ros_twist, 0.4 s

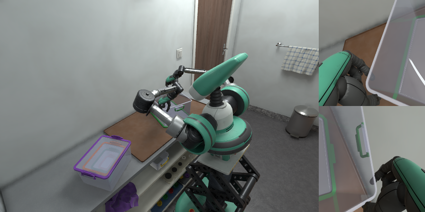R 661 -310 161, 14 -31 -94, 90 44 -1, 20, tips 13 23 123, 14 71 124, 6 45 63, -10 42 56, -22 42 51. L 455 0 161, -2 0 -100, -89 -45 2, 14, tips 13 -27 123, 16 -66 124, 7 -45 62, -10 -43 56, -22 -42 51. Base. Camera -281 753 866, 61 -58 -54, -72 -70 -6

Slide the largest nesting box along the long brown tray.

right_twist: {linear: {x: -0.051, y: -0.081, z: 0.000}, angular: {x: -0.01, y: 0.00, z: -0.24}}
right_gripper: {position: 0.005}
right_thumb: {thumb_x: 0.000, thumb_y: 0.000, thumb_z: 0.000}
right_index: {index_x: 0.000, index_y: 0.000, index_z: 0.000}
right_middle: {middle_x: 0.000, middle_y: 0.000, middle_z: 0.000}
right_ring: {ring_x: 0.000, ring_y: 0.000, ring_z: 0.000}
right_little: {little_x: 0.000, little_y: 0.000, little_z: 0.000}
left_twist: {linear: {x: 0.023, y: -0.038, z: 0.000}, angular: {x: -0.01, y: -0.01, z: -0.24}}
left_gripper: {position: 0.000}
left_thumb: {thumb_x: 0.004, thumb_y: -0.001, thumb_z: 0.000}
left_index: {index_x: -0.003, index_y: 0.000, index_z: 0.001}
left_middle: {middle_x: 0.000, middle_y: 0.000, middle_z: 0.000}
left_ring: {ring_x: 0.000, ring_y: 0.000, ring_z: 0.000}
left_little: {little_x: 0.000, little_y: 0.000, little_z: 0.000}
cmd_vel: {linear: {x: 0.000, y: 0.000}, angular: {z: 0.000}}
